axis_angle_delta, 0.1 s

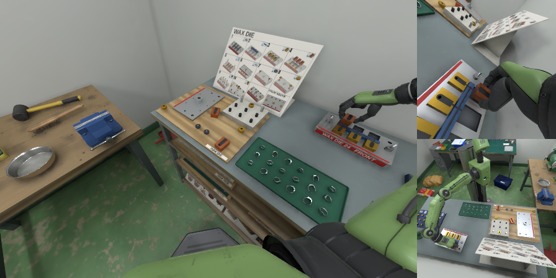R 464 -648 64, 7 -10 -99, 83 55 0, 29, tips 16 25 124, 24 68 125, 7 68 125, -10 43 56. Base. Camera 126 -13 444, 63 -10 -77, -15 -99 0

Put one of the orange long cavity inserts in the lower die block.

position: 0.0 0.0 -0.3; rotation: -0.85 -0.53 0.01 0.4; gripper: 1.4; thumb: 0.0 1.9 -0.5; index: -0.1 -0.9 -0.2; middle: 0.0 -0.9 -0.3; ring: 0.0 0.0 0.0
